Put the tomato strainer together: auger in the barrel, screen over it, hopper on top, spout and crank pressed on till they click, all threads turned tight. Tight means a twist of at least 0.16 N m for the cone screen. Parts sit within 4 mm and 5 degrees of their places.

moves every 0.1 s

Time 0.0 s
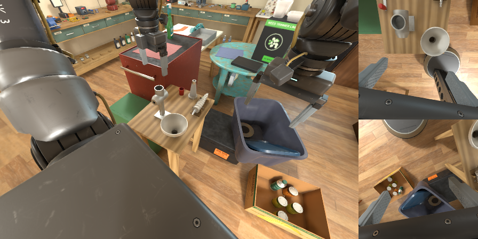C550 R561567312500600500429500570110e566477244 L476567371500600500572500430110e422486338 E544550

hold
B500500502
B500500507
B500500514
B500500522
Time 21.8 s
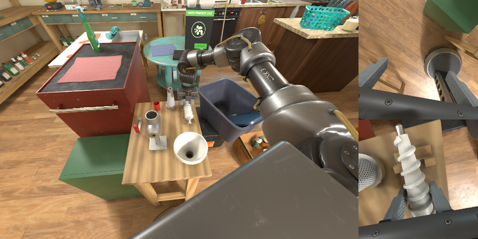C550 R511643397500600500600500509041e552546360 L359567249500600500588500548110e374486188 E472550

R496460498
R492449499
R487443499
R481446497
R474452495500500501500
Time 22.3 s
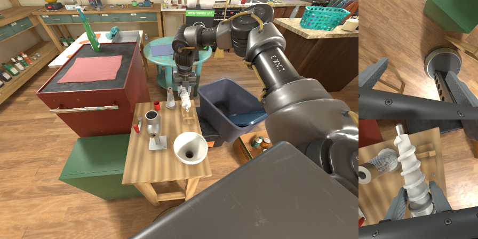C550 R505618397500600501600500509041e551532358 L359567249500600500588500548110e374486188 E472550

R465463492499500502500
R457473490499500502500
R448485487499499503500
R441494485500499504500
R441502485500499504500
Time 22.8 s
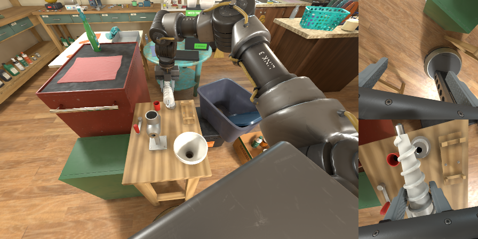C550 R481609391495600500599505510041e536527355 L359567249500600500588500548110e374486188 E472550

R448508487500500503500
R462515491500500502500
R474520494
R488515498
hold
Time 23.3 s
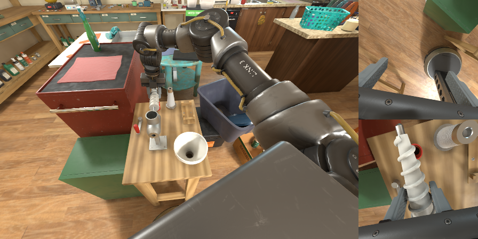C550 R467616388493600500599507510041e522533352 L359567249500600500588500548110e374486188 E472550

R500500501
R501499500
hold
hold
R501499492
R503500484499501501500
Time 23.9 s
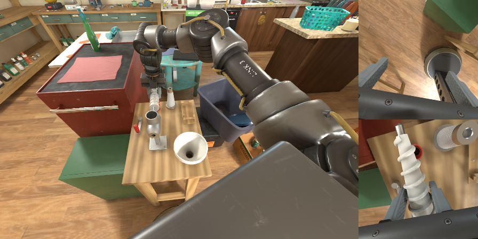C550 R467616387493600500599507510041e522533353 L359567249500600500588500548110e374486188 E472550

R504500476
R505499473
R504499472499500500500
R503499475e511495502
R502500478
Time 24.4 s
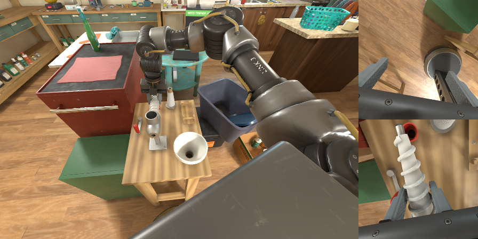C550 R468616376491600499599509509041e530532355 L359567249500600500588500548110e374486188 E472550

R503499481
R503499479
R503499477
R502499474
R503499473
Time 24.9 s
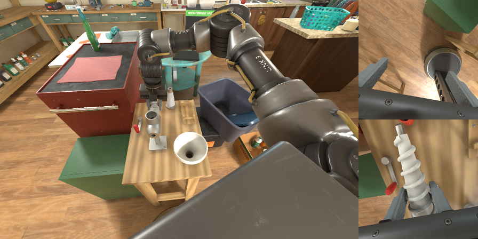C550 R470616364491600499599509509041e534531356 L359567249500600500588500548110e374486188 E472550

R502499476
R502499480
R502499484e500495499
R502498487e499493498
R501498492e498494498
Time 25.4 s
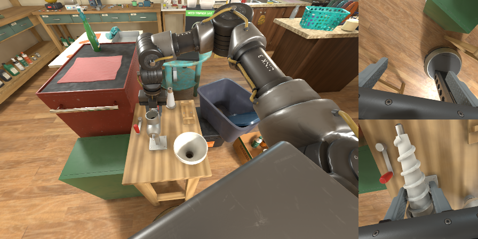C550 R471617355492600499599508509041e535530356 L359567249500600500588500548110e374486188 E472550

hold
hold
R500499499500500500528
hold
hold
